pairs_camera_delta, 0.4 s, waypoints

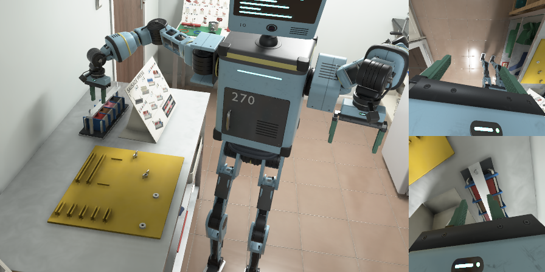R -497 -172 1971, -9 85 52, -92 -27 27, 45. L 418 20 1185, -7 84 53, -94 -23 24, 110. Base. Camera 1130, 7 -84 -54

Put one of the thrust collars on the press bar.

R: position x=+9 y=+58 z=-131 rotation rx=-0.7 ry=+10.9 rz=+6.9 | L: position x=+0 y=+1 z=+1 rotation rx=+0.1 ry=+0.0 rz=+0.0 | base forward=+0 left=+0 turn_left=+0.0
